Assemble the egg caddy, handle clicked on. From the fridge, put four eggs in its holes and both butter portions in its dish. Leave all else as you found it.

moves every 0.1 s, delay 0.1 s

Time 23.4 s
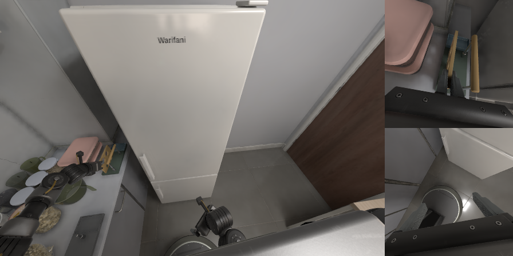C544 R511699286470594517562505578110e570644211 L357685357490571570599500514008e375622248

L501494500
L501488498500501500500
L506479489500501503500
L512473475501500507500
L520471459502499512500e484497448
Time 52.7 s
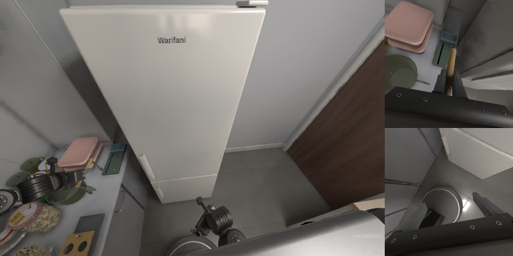C544 R511699286470594517562505578110e569644211 L368655325497573568598490515015e369621218

L501489434e502483434
L502492434500502499500e512488433
L502497434501502500500
L503502433501501501500
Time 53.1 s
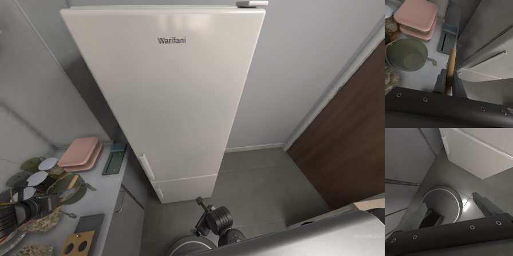C544 R511699286470594517562505578110e569644211 L369650299501573568598488513015e369614192

L505510433501500503500
L507517436501500504500
L508527441502499506500
L509532449502498507500
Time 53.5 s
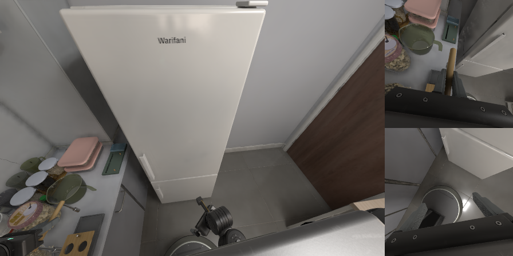C544 R511699286470594517562505578110e569644211 L371653272499572569599491511015e387614167

L509531461501497506500
L507524474500498505500
L503514487
hold
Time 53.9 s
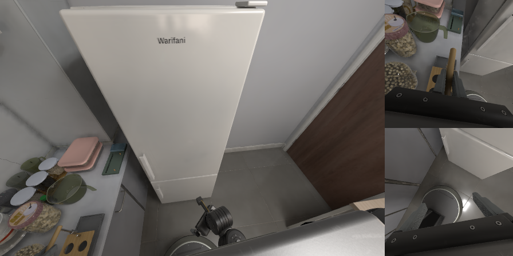C544 R511699286470594517562505578110e569644212 L374664256491571570599499513015e412618155

hold
hold
hold
L501501500500499501500
